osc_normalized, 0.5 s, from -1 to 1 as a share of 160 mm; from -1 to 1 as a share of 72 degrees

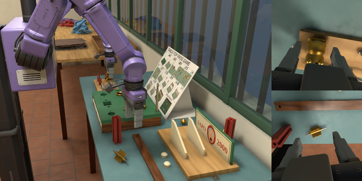R 399 -369 172, 0 0 -100, 20 -98 0, 69. L 439 453 62, 0 0 -100, 2 -100 0, 67. Base. Camera 193 -1231 653, 22 90 -38, 97 -24 0

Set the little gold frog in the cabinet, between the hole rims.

[0.000, 0.000, 0.000, 0.000, 0.000, 0.000, -0.46, 0.001, -0.001, -0.125, 0.000, 0.002, 0.001, -0.42, 0.000, 0.000, 0.000]
